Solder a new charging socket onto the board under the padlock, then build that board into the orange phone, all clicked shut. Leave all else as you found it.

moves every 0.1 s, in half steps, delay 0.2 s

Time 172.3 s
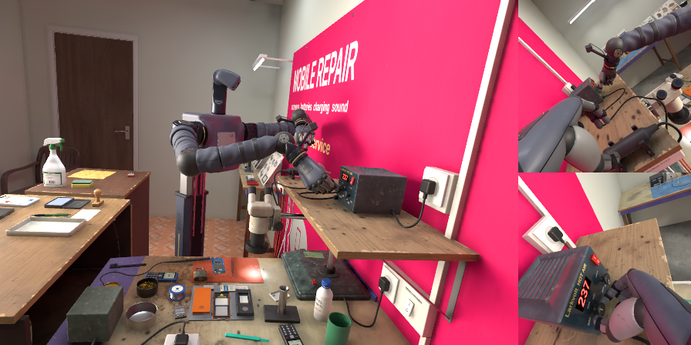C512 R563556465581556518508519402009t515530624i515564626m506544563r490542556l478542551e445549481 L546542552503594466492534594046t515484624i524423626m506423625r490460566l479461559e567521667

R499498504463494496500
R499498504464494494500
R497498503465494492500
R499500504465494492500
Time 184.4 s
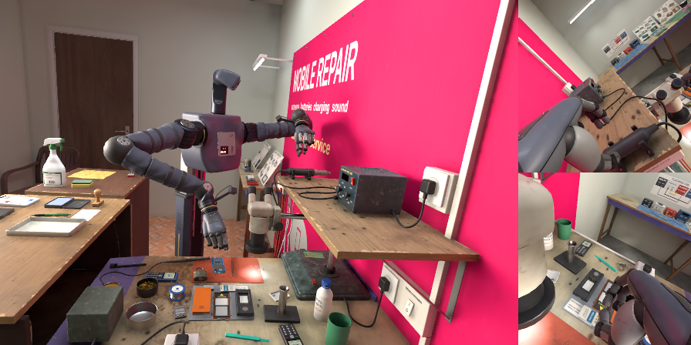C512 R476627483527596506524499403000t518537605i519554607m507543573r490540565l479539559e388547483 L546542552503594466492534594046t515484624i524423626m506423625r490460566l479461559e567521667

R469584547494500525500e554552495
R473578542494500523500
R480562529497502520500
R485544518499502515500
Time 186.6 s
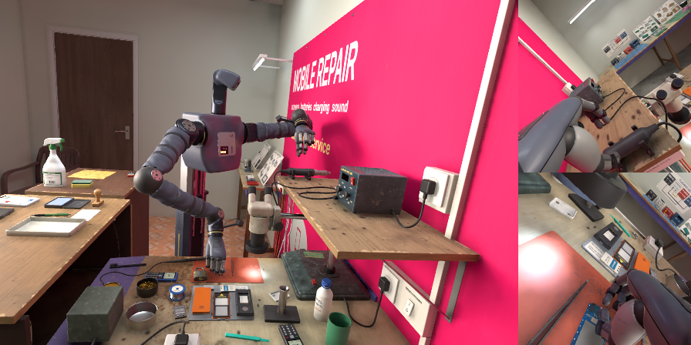C512 R472659498500600500523500403000t518537606i519558608m506543574r490540566l479539560e410568484 L546542552503594466492534594046t515484624i524423626m506423625r490460566l479461559e567521667

hold
Rt500504500i500495500
Rt500505500
Ri500495499
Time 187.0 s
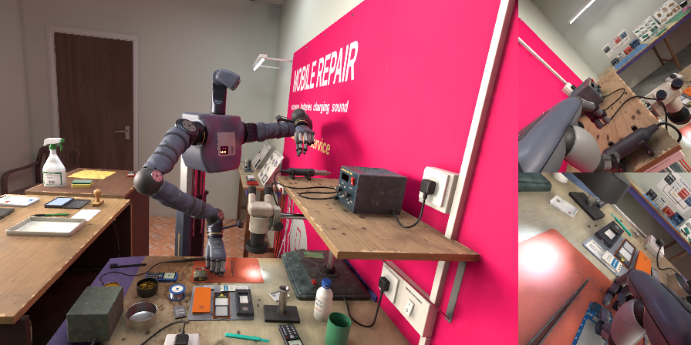C512 R472659498500600500523500403000t517538606i519557608m506543574r490540566l479539560e410569484 L546542552503594466492534594046t515484624i524423626m506423625r490460566l479461559e567521667

Rt500500499i500498498
Rt501502498i501497497m500500498r500500498l500500498
Rm500500497r500500497
Ri501497499m500500497r500500497l501500497
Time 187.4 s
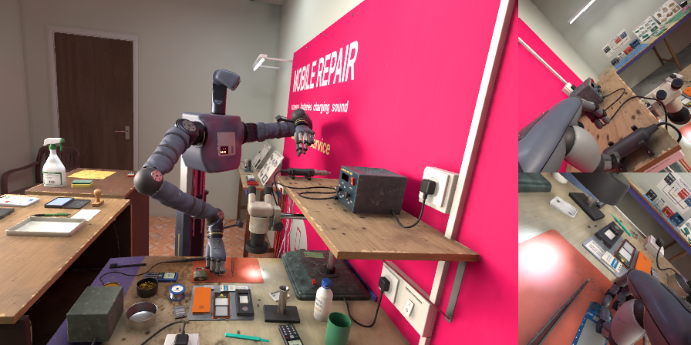C512 R472659498500600500523500403000t517538607i519555608m506543574r490540566l479539559e410568484 L546542552503594466492534594046t515484624i524423626m506423625r490460566l479461559e567521667

Rm500500497r500500497
hold
Rm500501498r500501498l500501499
hold
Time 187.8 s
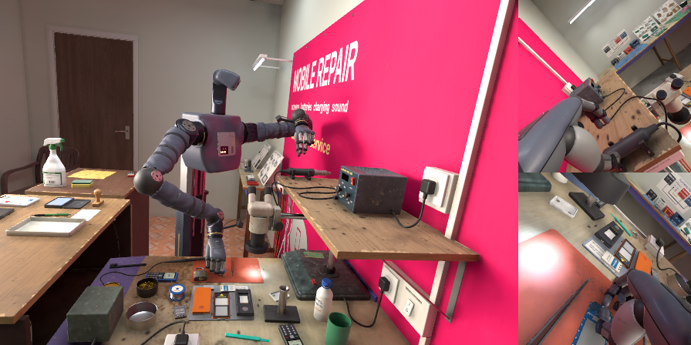C512 R472659498500600500523500403000t518538606i519555608m507543570r490540562l479539556e410568484 L546542552503594466492534594046t515484624i524423626m506423625r490460566l479461559e567521667

hold
R500496500
R500494500
R500492500
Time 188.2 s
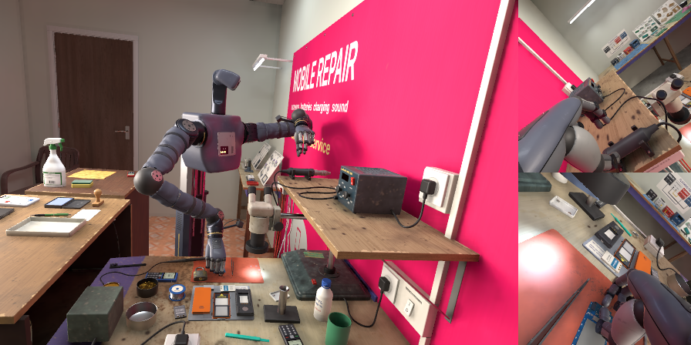C512 R472659498500600500523500403000t518538606i519554608m507544569r490541561l479540556e410568484 L546542552503594466492534594046t515484624i524423626m506423625r490460566l479461559e567521667

R500492500
Re503494497
hold
hold
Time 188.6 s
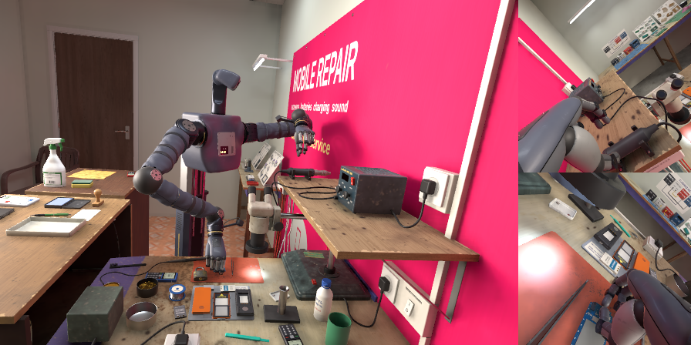C512 R472658498500600500523500403000t518538607i519554608m507544569r490541561l479540556e410567484 L546542552503594466492534594046t515484624i524423626m506423625r490460566l479461559e567521667

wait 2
R500500494
R500500487
R499500483
R499502485
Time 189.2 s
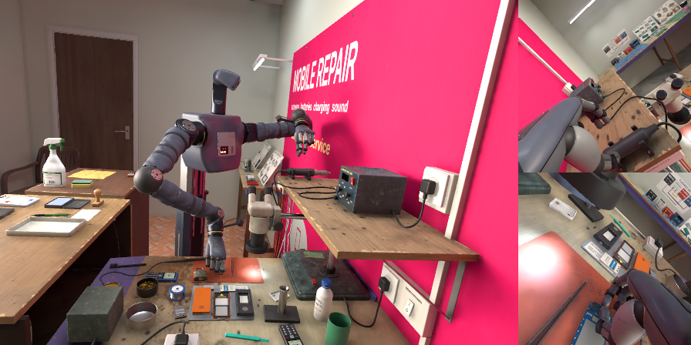C512 R472658497500600500523500403000t518538607i519554608m507544569r490541561l479540556e409567484 L546542552503594466492534594046t515484624i524423626m506423625r490460566l479461559e567521667

R499506489
R500508494i500498499l500500499
Rt500501500i500499500l500500499
Rt500499500i500501500l500500501
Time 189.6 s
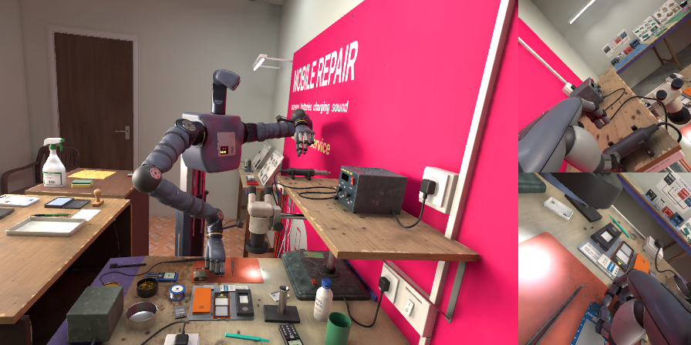C512 R472659494500600500523500403000t518538607i519554608m507544569r490541561l479540556e409567484 L546542552503594466492534594046t515484624i524423626m506423625r490460566l479461559e567521667

R500500500t500497500i500502500l500500501
Rt500496500i500504500
Rt500495500i499507500m500500502r500500502l500500501
Rm500499504l500500502
